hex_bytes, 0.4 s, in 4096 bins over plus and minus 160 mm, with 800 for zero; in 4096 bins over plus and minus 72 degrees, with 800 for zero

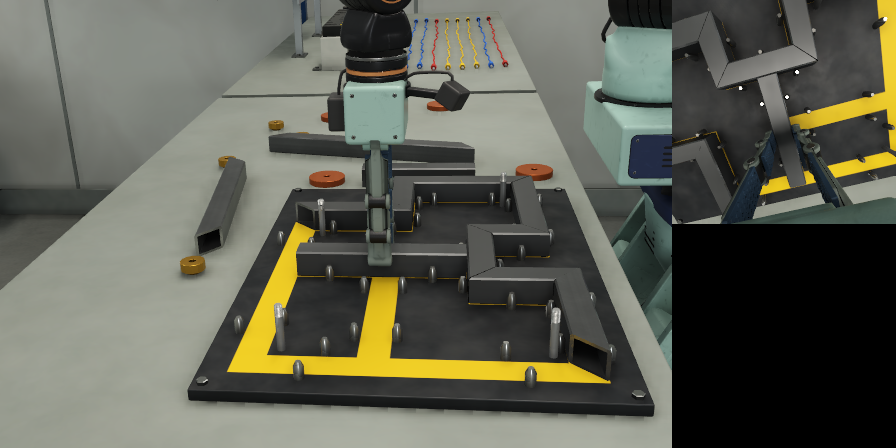R 34 349 822, 0 100 0, -13 0 -99, 30. Base. Camera 1251, -2 37 93, 100 5 0

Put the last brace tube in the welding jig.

8007F87EE800800800ACD800800800
